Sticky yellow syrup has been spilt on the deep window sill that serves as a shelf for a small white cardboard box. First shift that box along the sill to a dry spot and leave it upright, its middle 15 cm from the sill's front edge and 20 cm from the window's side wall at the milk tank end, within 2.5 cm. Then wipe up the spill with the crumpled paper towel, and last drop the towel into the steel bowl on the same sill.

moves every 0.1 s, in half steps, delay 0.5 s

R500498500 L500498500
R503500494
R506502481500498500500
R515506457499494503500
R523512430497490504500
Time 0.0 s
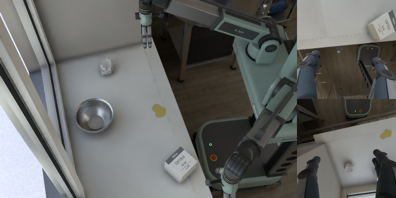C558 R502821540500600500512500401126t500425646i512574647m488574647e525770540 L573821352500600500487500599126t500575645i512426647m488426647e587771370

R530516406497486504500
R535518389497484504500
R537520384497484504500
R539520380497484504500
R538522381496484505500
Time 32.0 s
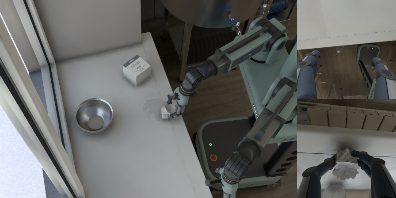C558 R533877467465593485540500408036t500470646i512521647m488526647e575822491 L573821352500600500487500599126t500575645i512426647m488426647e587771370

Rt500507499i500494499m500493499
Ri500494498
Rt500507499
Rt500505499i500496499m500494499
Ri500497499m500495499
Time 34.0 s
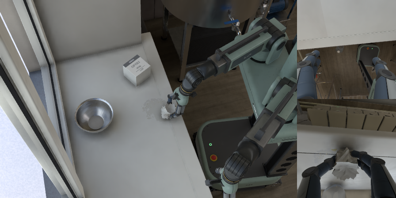C558 R533877467465593485540500408035t500471645i512520647m488525647e575822491 L573821352500600500487500599126t500575645i512426647m488426647e587771370

R499502503t500506499m500494499
Rt500505499i500496499m500495499
Rt500504499i500497499
Rm500496499
Rt500503499
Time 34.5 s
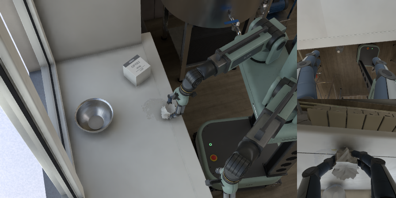C558 R533877467465593485540500408036t500471646i512521647m488525647e575822491 L573821352500600500487500599126t500575645i512426647m488426647e587771370

Rt500504499
Rt500506499i500495499m500494499
Rt500509498i500494498m500492498
Rt500510498i500493498m500491498
Rt500508498
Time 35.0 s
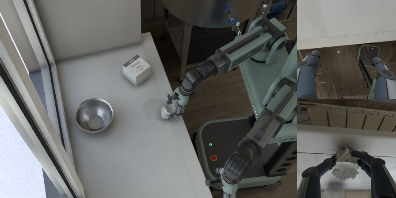C558 R533877467465593485540500408037t500470646i512521647m488526647e575822491 L573821352500600500487500599126t500575645i512426647m488426647e587771370

Rt500506499i500495499m500493499
Rt500505499i500496499m500494499
Rt500504499i500497499m500495499
Rt500503500m500495499
hold
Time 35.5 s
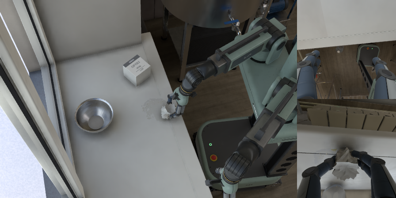C558 R533877467465593485540500408034t500472645i512520647m488525647e575822491 L573821352500600500487500599126t500575645i512426647m488426647e587771370

Rt500505499i500496499
Rt500507499i500495499m500494499
hold
hold
Rt500505499i500496499
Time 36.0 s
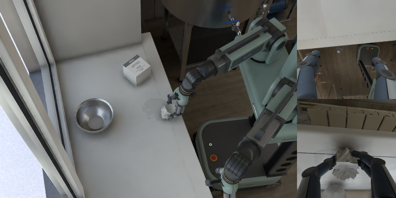C558 R533877467465593485540500408036t500470646i512521647m488525647e575822491 L573821352500600500487500599126t500575645i512426647m488426647e587771370

Rt500504499m500495499
Ri500497499
Rt500504499
hold
Rt500506499i500495499m500494499
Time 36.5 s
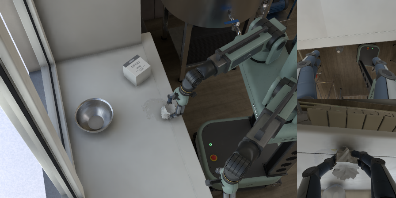C558 R533877467465593485540500408035t500471646i512521647m488525647e575822491 L573821352500600500487500599126t500575645i512426647m488426647e587771370

Rt500508499i500494499m500493499
hold
Rt500507499
Rt500505499i500496499m500494499
Rt500504499i500497499m500495499
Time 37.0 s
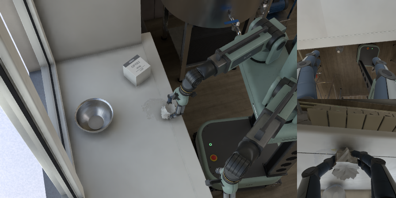C558 R533877467465593485540500408036t500470645i512521647m488526647e575822491 L573821352500600500487500599126t500575645i512426647m488426647e587771370

Rt500503499
Ri500497499
Ri500497499m500496499
Rm500495499
Rt500506499i500495499m500494499
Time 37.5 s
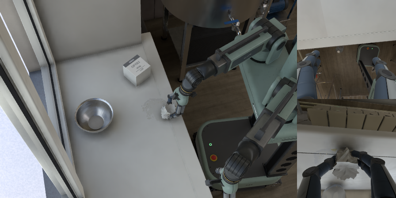C558 R533877467465593485540500408035t500471646i512520647m488526647e575822491 L573821352500600500487500599126t500575645i512426647m488426647e587771370

Rt500507499m500492499
Ri500494498
Rm500493499
Rt500505499i500496499m500494499
Rt500504499i500497499m500495499
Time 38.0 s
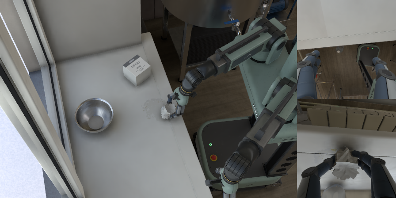C558 R533877467465593485540500408037t500470645i512521647m488526647e575822491 L573821352500600500487500599126t500575645i512426647m488426647e587771370

hold
Ri500497499m500496499
Rt500504500
Rt500505499i500496499m500495499
Rt500506499i500495499m500493499
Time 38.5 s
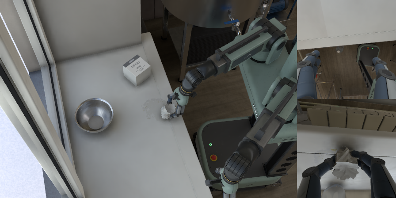C558 R533877467465593485540500408035t500471645i512521647m488525647e575822491 L573821352500600500487500599126t500575645i512426647m488426647e587771370

Rt500507499
R500502509
R500502521t500506499
R494504542t500504499i500496499m500495499
R484504566
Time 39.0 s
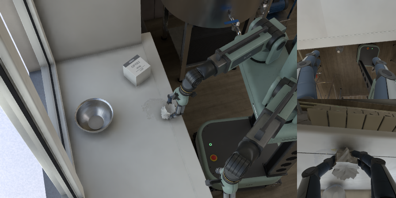C558 R533877467465593485540500408037t500470645i512521647m488526647e575822491 L573821352500600500487500599126t500575645i512426647m488426647e587771370

R466504580i500497499
R443504579t500503500m500495499
R422504561
R405504531t500504499i500496499
R402504497t500506499i500495499m500494499
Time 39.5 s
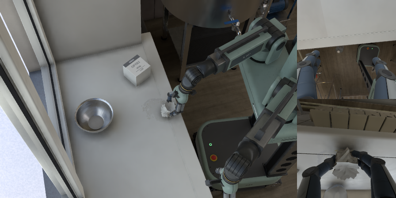C558 R532878473465593485540500408036t500471645i512521647m488526647e575822496 L573821352500600500487500599126t500575645i512426647m488426647e587771370

R410504460m500493499
R431504433t500506499i500495499
R458502411
R492502402t500505499
R524502402i500498500m500496499
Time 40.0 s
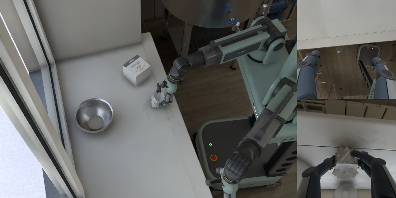C558 R517878483466593485540500408036t500471645i512521647m488526647e560822503 L573821352499600500487500599126t500575645i512426647m488426647e587771370

R554504416t500504500
R580504438
R596502470t500506499
R600502507
R589502542t500506499
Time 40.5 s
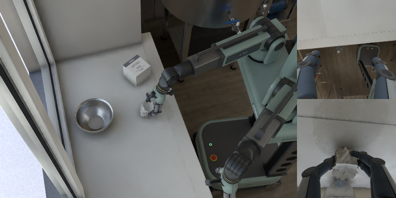C558 R509878466465593486540501408036t500470645i512519646m488524647e552822487 L573821352500600500488500599126t500575645i512426647m488426647e587771370

R569502572
R541502592
R510502602
R477502595
R442502577
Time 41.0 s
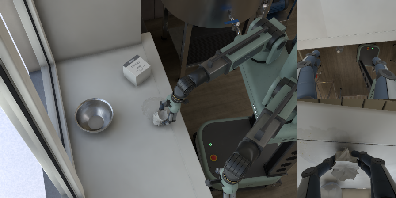C558 R528878460465592485540501408037t500469646i512520647m488525647e569822484 L573822352500600500487500599126t500575645i512426647m488426647e587771370

R420502542
R412502498m500495499
R429498462t500504499
R465490437
R489468438498500501500
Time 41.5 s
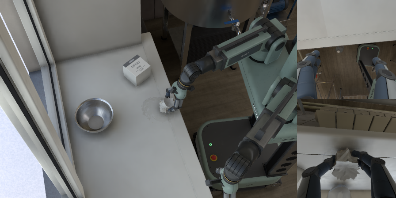C558 R529878479465593485540500408036t500470646i512521647m488526647e572822501 L573821352500600500487500599126t500575645i512426647m488426647e587771370

R482434455497500504500t500507499i500496499m500494499
R457408476496500509500t500508498i500494498m500493498
R430406484494500515500
R412414485490500519500t500507499i500495499
R401424481489500522500t500506499i500496499m500494499
